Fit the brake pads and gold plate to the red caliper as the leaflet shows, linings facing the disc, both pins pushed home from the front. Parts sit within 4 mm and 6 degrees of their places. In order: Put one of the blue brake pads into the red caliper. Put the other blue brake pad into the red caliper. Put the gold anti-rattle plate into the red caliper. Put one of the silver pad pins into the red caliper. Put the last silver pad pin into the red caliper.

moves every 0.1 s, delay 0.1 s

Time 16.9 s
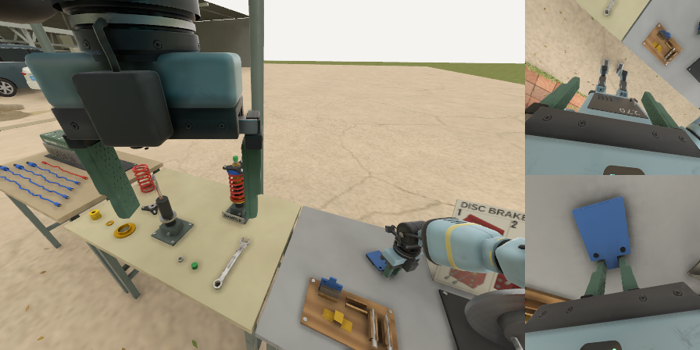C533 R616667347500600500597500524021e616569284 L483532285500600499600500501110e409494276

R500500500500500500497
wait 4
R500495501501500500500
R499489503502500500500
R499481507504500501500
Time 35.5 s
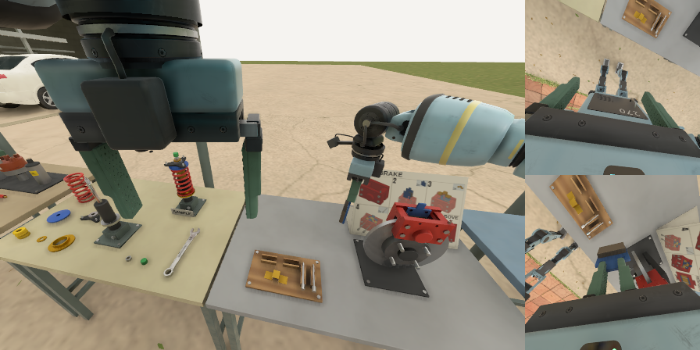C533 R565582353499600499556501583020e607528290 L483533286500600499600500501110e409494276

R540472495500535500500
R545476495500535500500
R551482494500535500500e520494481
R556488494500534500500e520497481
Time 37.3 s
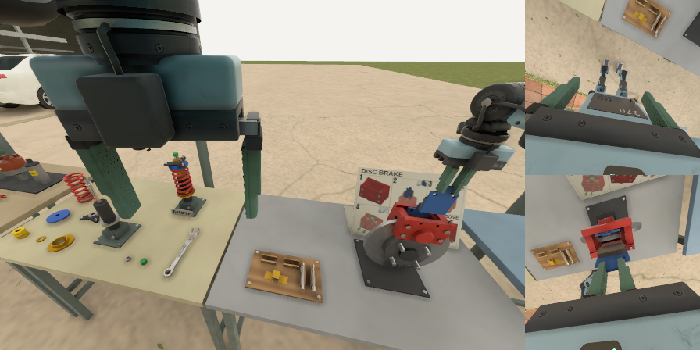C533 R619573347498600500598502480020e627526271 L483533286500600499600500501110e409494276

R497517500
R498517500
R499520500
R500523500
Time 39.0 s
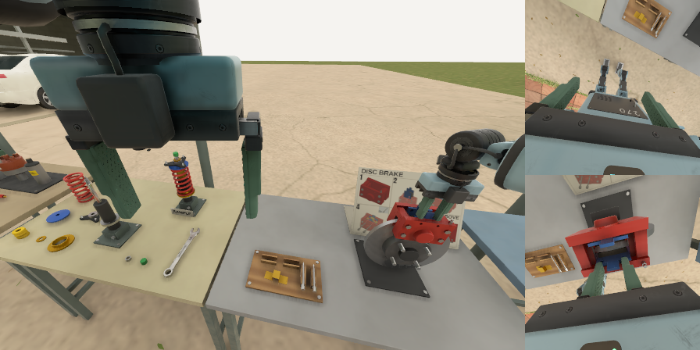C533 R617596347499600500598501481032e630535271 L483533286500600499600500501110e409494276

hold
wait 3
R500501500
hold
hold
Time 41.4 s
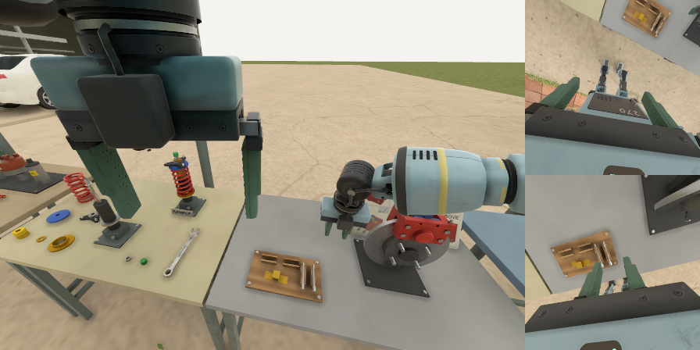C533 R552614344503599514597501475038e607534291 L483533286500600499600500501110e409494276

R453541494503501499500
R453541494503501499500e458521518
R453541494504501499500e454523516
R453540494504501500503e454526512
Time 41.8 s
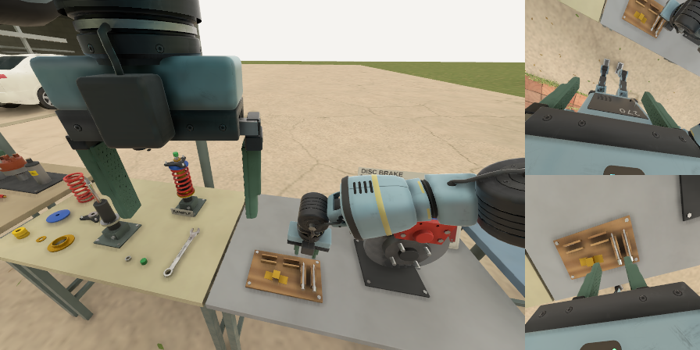C533 R531632342505598519596500473041e589543301 L483533286500600499600500501110e409494276

R459541495503501500500e457529508
R468538499503501500500
R482535502
R494527505501500500500
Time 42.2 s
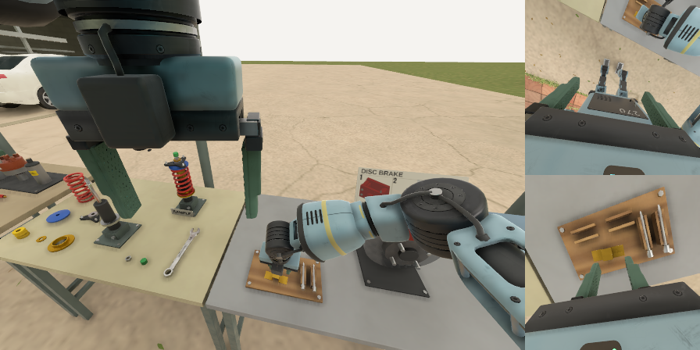C532 R514650340507597523596500471044e571555304 L483533286500600499600500501110e409494276

R500516504
hold
hold
hold
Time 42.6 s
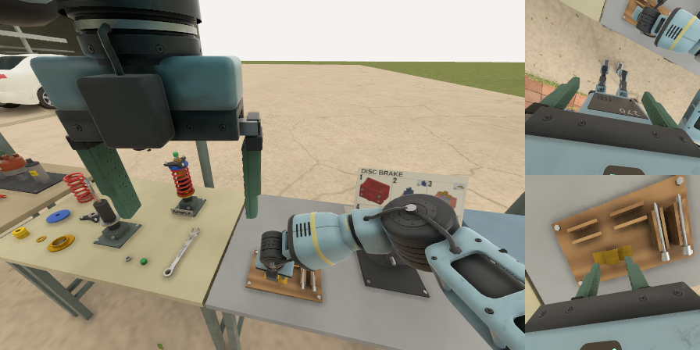C533 R512658341507597524596500471044e567561304 L483533286500600499600500501110e409494276

R501505502500500500496
R502511505500501501491
R502515505
R502514505
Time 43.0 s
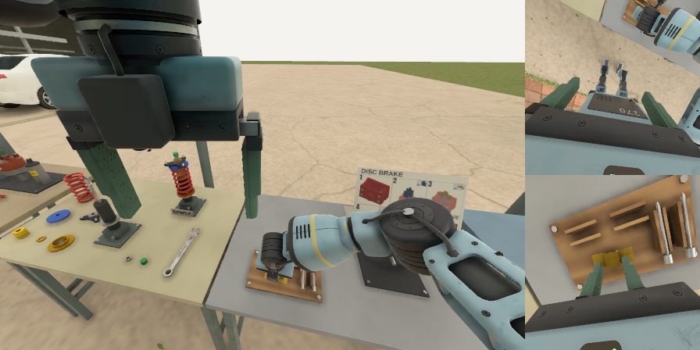C533 R513661343506597524595501470035e567563304 L483533286500600499600500501110e409494276

R501511503
R500508502
R500505501
hold
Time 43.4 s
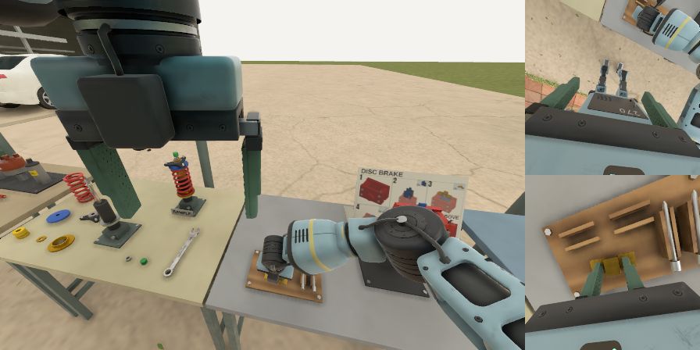C533 R513665344506597524595501470035e566567303 L483533286500600499600500501110e409494276

hold
R500500500500500500484
hold
hold
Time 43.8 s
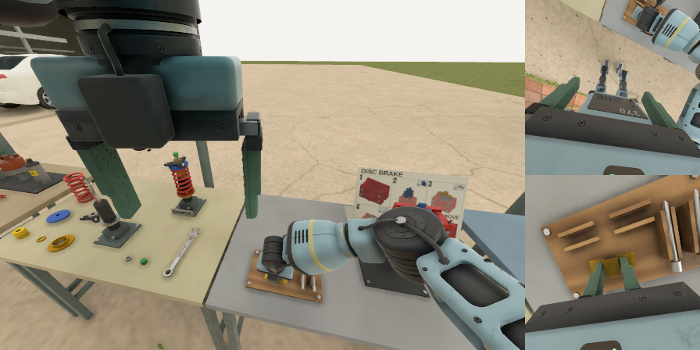C533 R513666344506597524595501470024e565567303 L483533286500600499600500501110e409494276

hold
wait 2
R500487500
R501472500
R505461502e513470504
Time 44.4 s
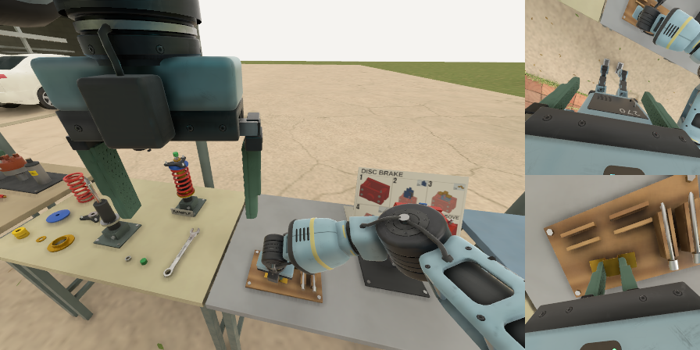C533 R513662344506597524595501470023e566566303 L483533286500600499600500501110e409494276

R512457502e519467502
R525455504499499500500e529466499
R536456506
R542458507500499500500
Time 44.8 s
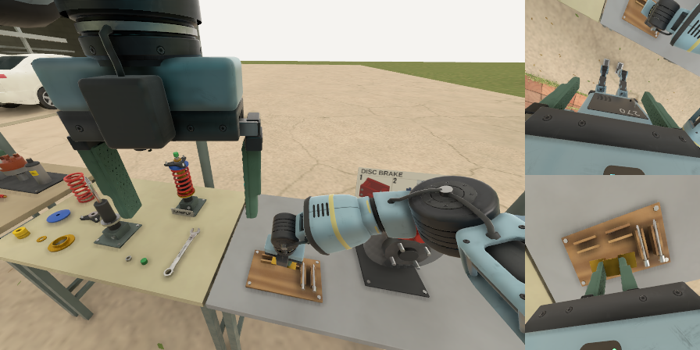C533 R521643346506597524596501471023e575552304 L483533286500600499600500501110e409494276

R542458508500499500500
R542457508500498499500
R542457508
R543458508500499500500
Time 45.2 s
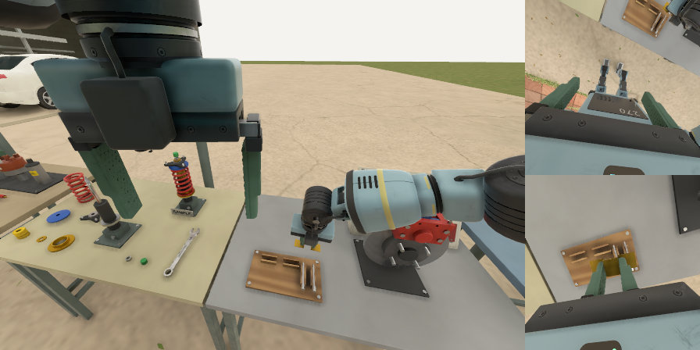C533 R539624349505597525596501474023e593540299 L483533286500600499600500501110e409494276

R543458508499499500500e532479480
R543458508e529480479
R542457508500499500500e527483478
R542457508
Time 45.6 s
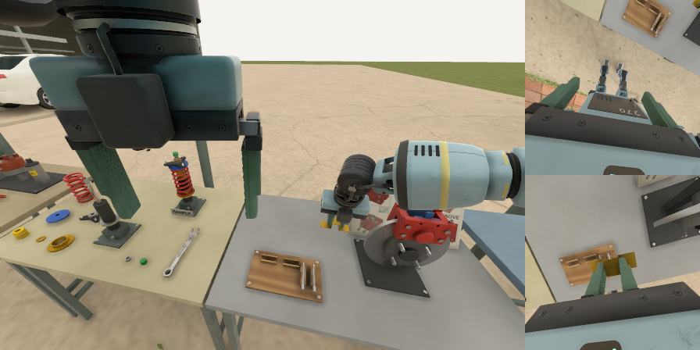C533 R558605352505597524597501475023e608530290 L483533286500600499600500501110e409494276

R544458508500499500500
R547464506500498499500
R550468505
R554476502500499500500
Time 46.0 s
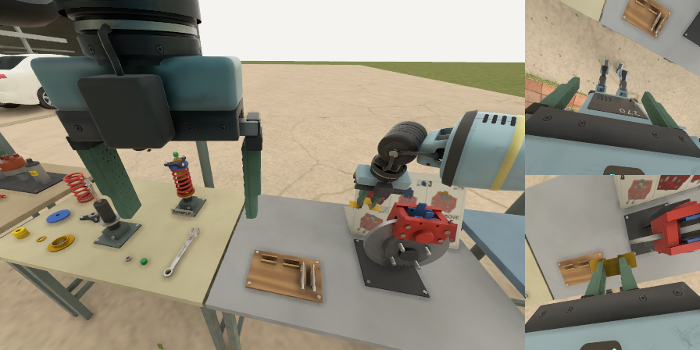C533 R578588355504597525598501478023e619526280 L483533286500600499600500501110e409494276

R558484499500499500500e521500477
R559493496500499500500
R558498495
R552503495
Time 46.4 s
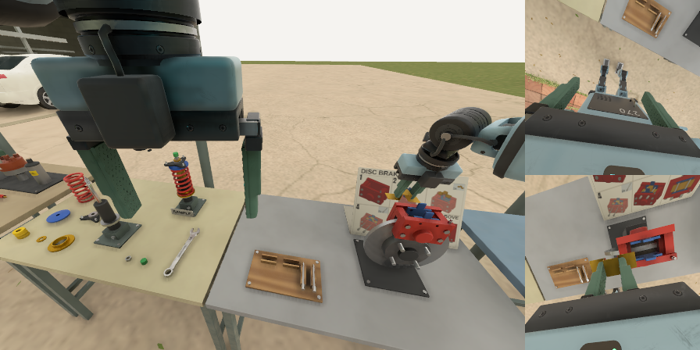C532 R603582354503597525598502479023e628527270 L483533286500600499600500501110e409494276

R543505496500499499500
R527509497
R512512499
R503509500
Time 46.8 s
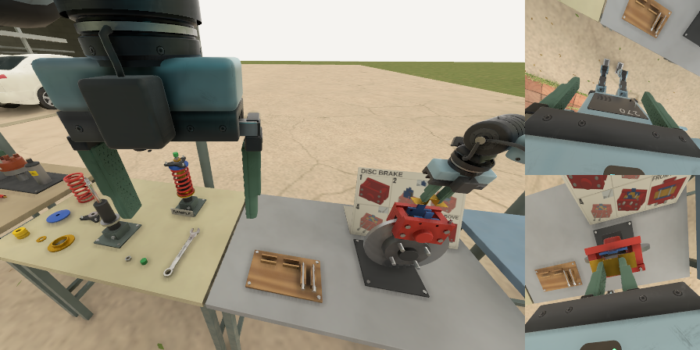C533 R619585353504597525598501480023e634531264 L483533286500600499600500501110e408494276

hold
hold
R499503500
R498507499
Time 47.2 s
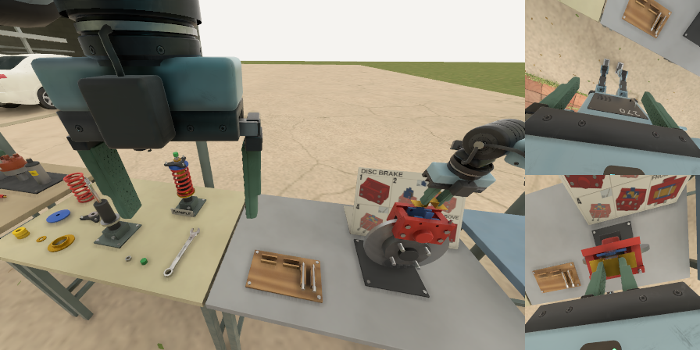C533 R619587353504597525598501480023e634532264 L483533286500600499600500501110e409494276

R498513499
R499517500
R500518500
R500516500
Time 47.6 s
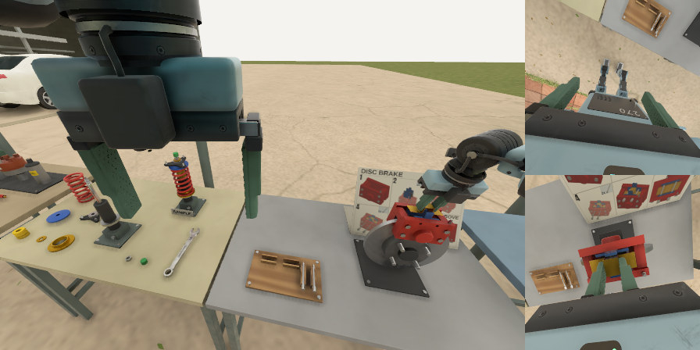C533 R618593353504597525598501480023e634534264 L483533286500600499600500501110e409494276

R500514500
R500511499
R500508499
hold
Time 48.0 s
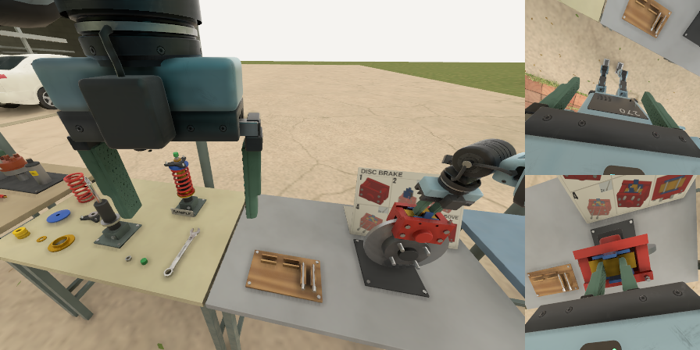C532 R619597353503596526598502480024e635536265 L483533286500600499600500501110e409494276

hold
hold
R500500500e498495502
R500497500
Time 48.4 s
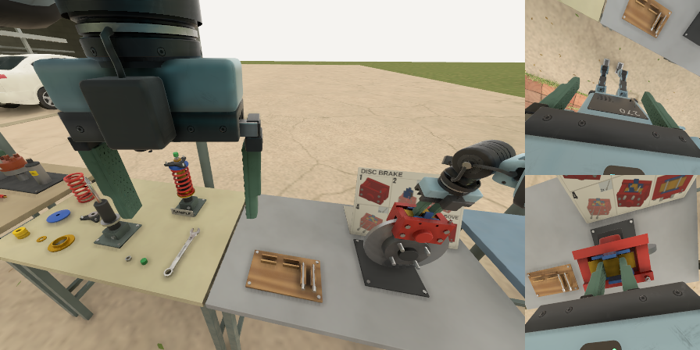C532 R619598353503596526598502480024e635536264 L483533286500600499600500501110e409494276

R501494500
R501494500
hold
hold
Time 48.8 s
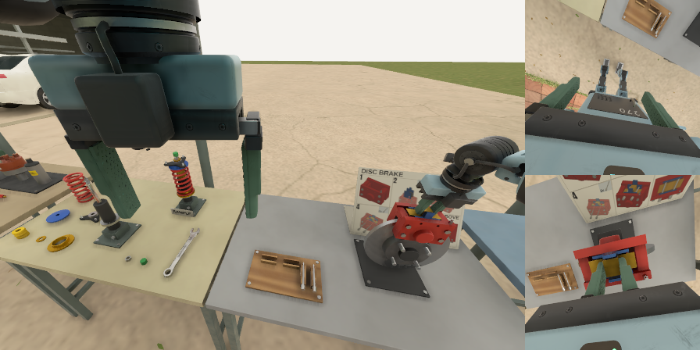C533 R619596352504597525598501480024e634534264 L483533286500600499600500501110e409494276

hold
R501503500
R501506500
R501508500
R500507500
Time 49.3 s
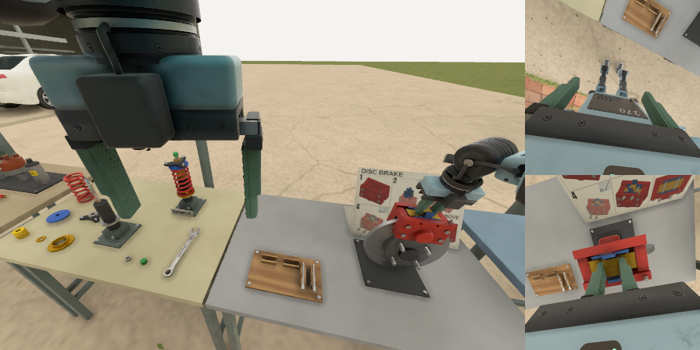C533 R619597352504597525598501480024e634535264 L483533286500600499600500501110e409494276

R500505499
hold
hold
hold
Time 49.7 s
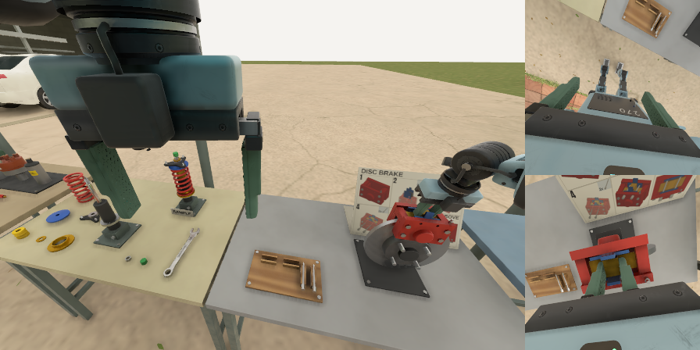C532 R619599352504597526598501480023e635535264 L483533286500600499600500501110e409494276

R500501500500500500511
hold
hold
hold
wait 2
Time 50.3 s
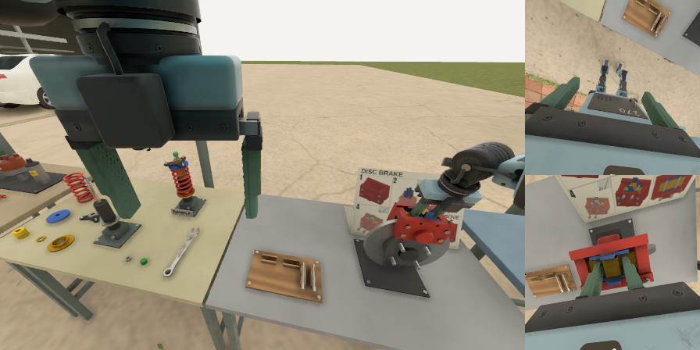C533 R619599352504597525598501480034e635535264 L483533286500600499600500501110e409494276

R500486500
R497472501
R484469502502500500500
R468475502504500499500
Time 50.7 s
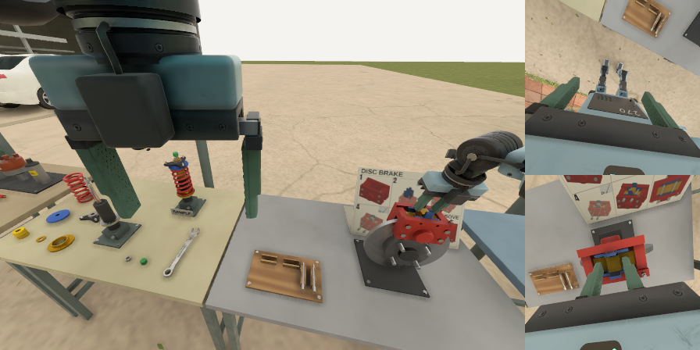C533 R618591352504596526598501480034e634534264 L483533286500600499600500501110e409494276

R453487503507500499500
R443500503508500499500e490492512
R441514499508500498500e489492513
R445522493509500498500
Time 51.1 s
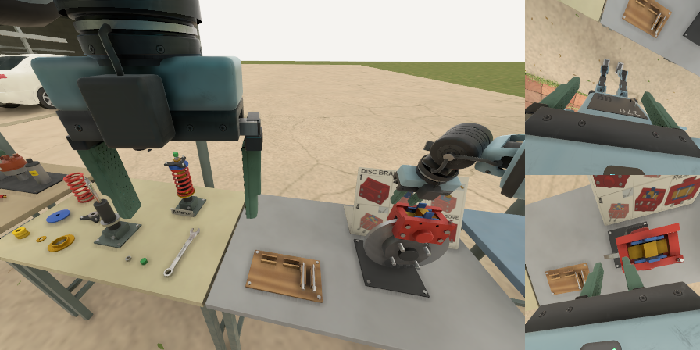C532 R597588354506593536598501480034e632530267 L483533286500600499600500501110e409494276

R451533486509500499500
R457538482508500499500
R463543479507500499500
R465545478508500499500e489516518
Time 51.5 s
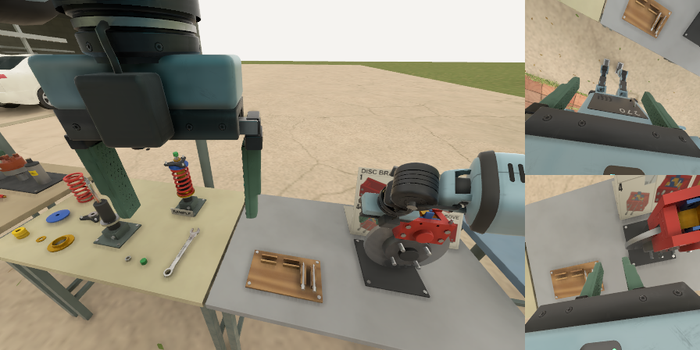C532 R576602347509588547598500480034e628531272 L483533286500600499600500501110e409494276

R466546477508500499500e485519521
R466545477507500499500e481525524
R466545477507500499500e476531526
R466546477508500499500e471536527
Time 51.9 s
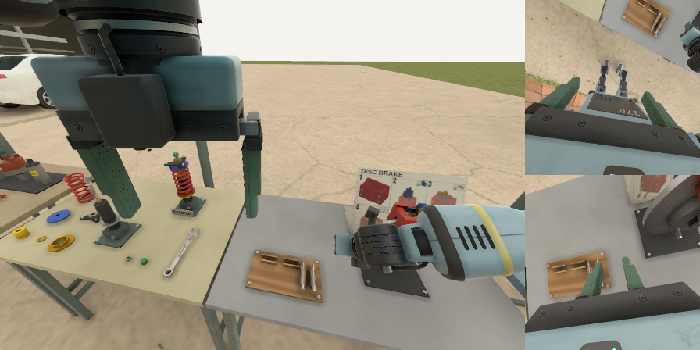C532 R562622338511582557598501480034e621540282 L483533286500600499600500501110e409494276

R465545478508500499500e466540526
R467544479507500499497e464543522
R472543483507500499500e465542516
R477542486506500499500e468540510
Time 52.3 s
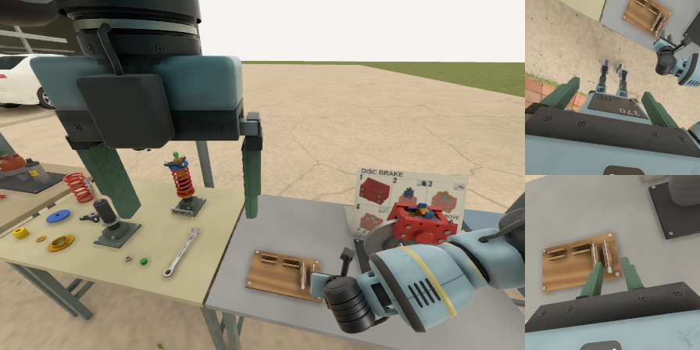C533 R547642328513575565598501480031e607557293 L483533286500600499600500501110e409494276

R487536494e478530504
R497528501e486515502
R501516503e492504502
hold
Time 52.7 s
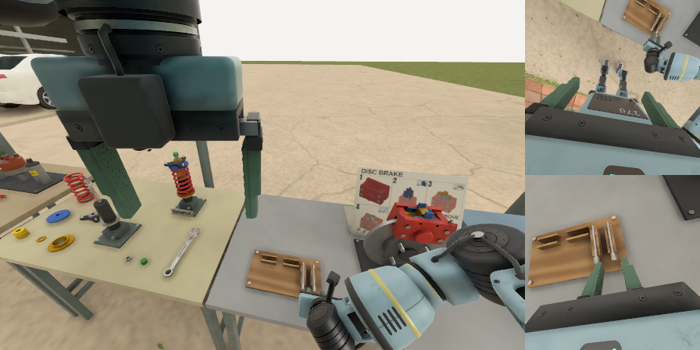C533 R542656326514572568598501479031e596570296 L483533286500600499600500501110e409494276

hold
hold
R501504504501500500497e495497503
R503509508502499500494e488494506
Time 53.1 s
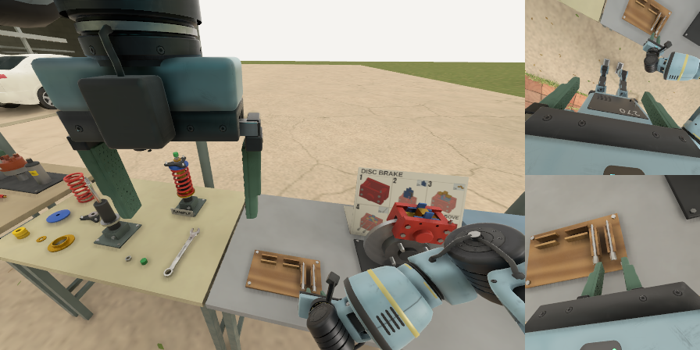C532 R543657327514572568598501479031e595570296 L483533286500600499600500501110e409494276

R503512509e487495506
R502513508e489499505
R501511506e491501503
R501507504e494501502
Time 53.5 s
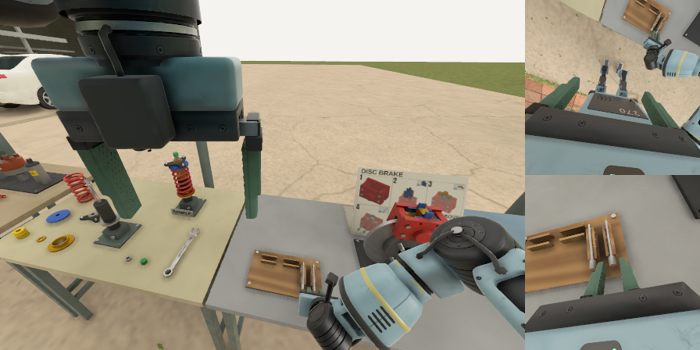C533 R544662330513571570598502480025e590568298 L483533286500600499600500501110e409494276

R500504502e496500501
hold
hold
R500500500500500500474
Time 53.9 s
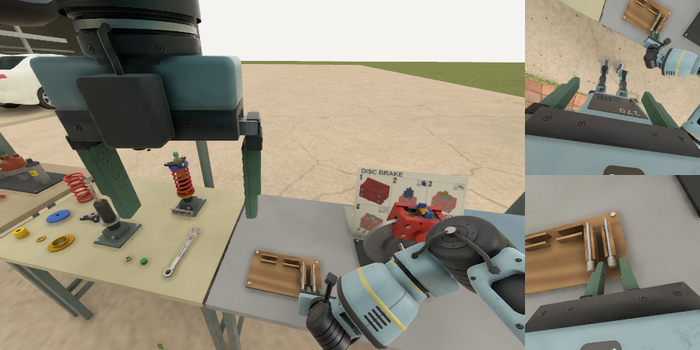C533 R544664331513571570598502480025e589569299 L483533286500600499600500501110e409494276

hold
hold
hold
hold
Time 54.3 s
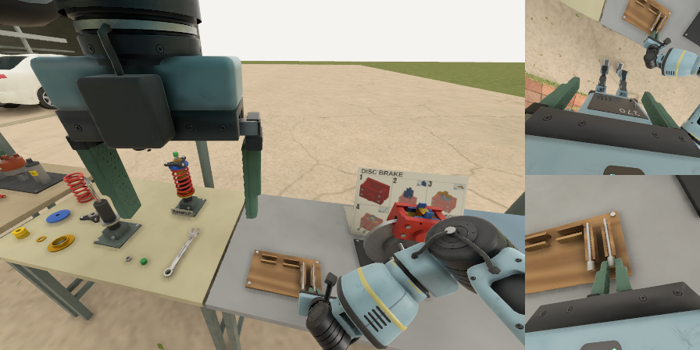C533 R544664331513571570598502480011e589569299 L483533286500600499600500501110e409494276

hold
R500486500e511497497
R503471500e520488496
R513461498499501500500e528476494
R524457494e541474486
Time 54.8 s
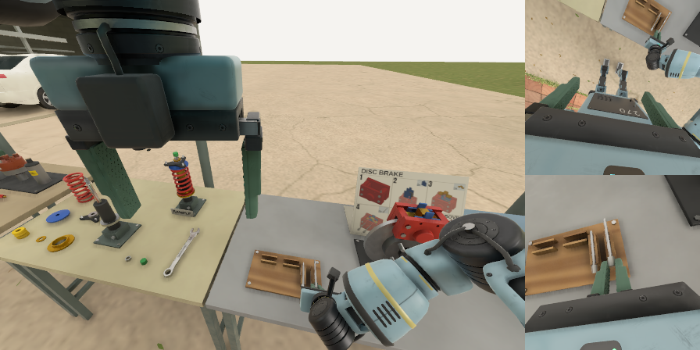C533 R545655331513571569598502480011e593566298 L483533286500600499600500501110e409494276

R534456491498500501500e556479472
R542457489497500501500e564484460
R545457490e563486451
R545457490498500500500e557486445
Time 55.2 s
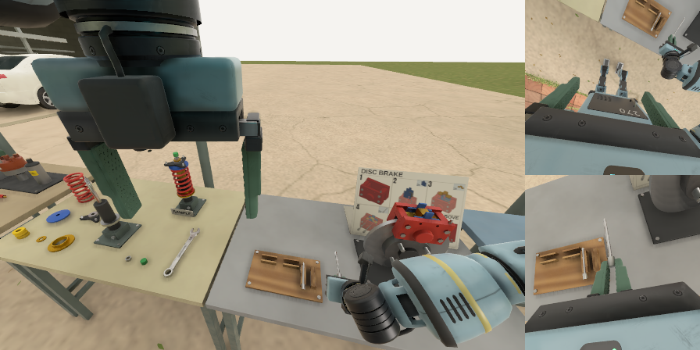C533 R561636327513573567598502480011e615557287 L483533286500600499600500501110e409494276

R544457490498500500500e549484441
R544458490497500501500e543487436
R545458490
R546458490498500500500
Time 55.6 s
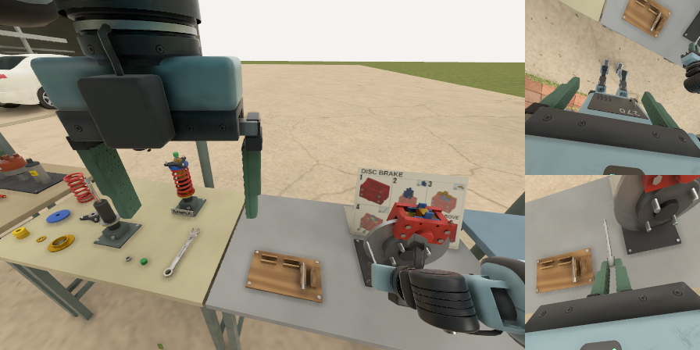C532 R580617322512576564598502480011e638550261 L483533286500600499600500501110e409494276

R548460490
R551467490501500500500
R554479491504500499500
R553489493506500498500
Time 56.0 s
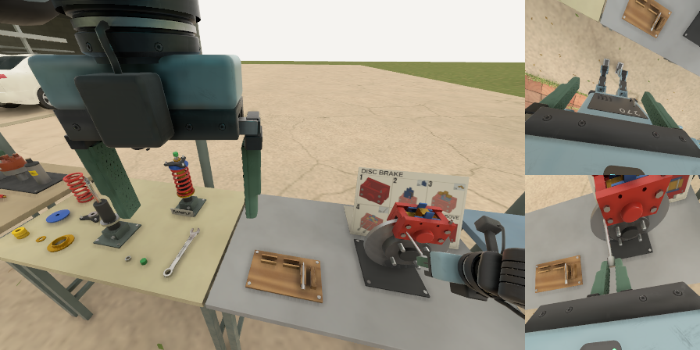C533 R601602317511575565598502480011e647551230 L483533286500600499600500501110e409494276

R541496497505500498500
R525499501504500499500
R511500503
hold
